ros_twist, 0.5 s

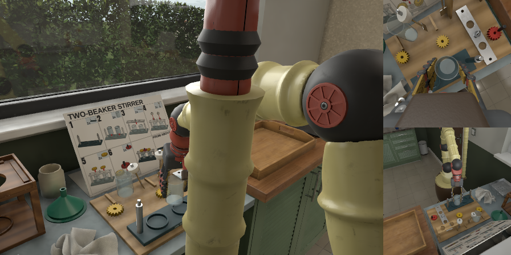R 524 104 105, 37 2 -93, 2 -100 -1, 54. Base. Camera -194 260 601, 89 -25 -38, -25 -97 4

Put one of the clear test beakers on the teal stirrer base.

twist: {linear: {x: -0.014, y: -0.038, z: -0.020}, angular: {x: 0.00, y: -0.01, z: -0.15}}
gripper: {position: 0.044}
cmd_vel: {linear: {x: 0.000, y: 0.000}, angular: {z: 0.000}}
